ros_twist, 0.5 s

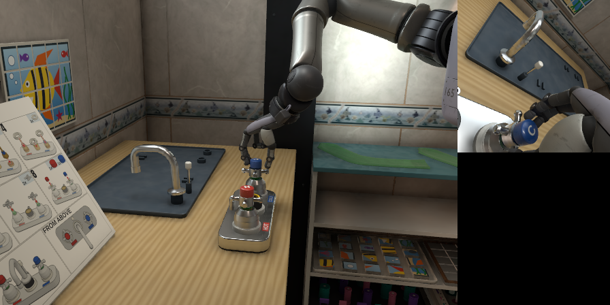R 454 -162 108, -1 1 -100, 74 -68 -1, 36, tips 13 15 104, 20 64 106, 5 64 106, -8 33 55. Base. Camera 626 705 396, -12 -95 -29, -99 12 1

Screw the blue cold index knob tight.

twist: {linear: {x: 0.006, y: -0.008, z: 0.000}, angular: {x: 0.00, y: 0.00, z: 1.51}}
gripper: {position: 0.024}
thumb: {thumb_x: 0.000, thumb_y: 0.012, thumb_z: -0.001}
index: {index_x: 0.000, index_y: -0.014, index_z: -0.001}
middle: {middle_x: 0.000, middle_y: -0.014, middle_z: -0.001}
ring: {ring_x: 0.000, ring_y: 0.000, ring_z: 0.000}
cmd_vel: {linear: {x: 0.000, y: 0.000}, angular: {z: 0.000}}
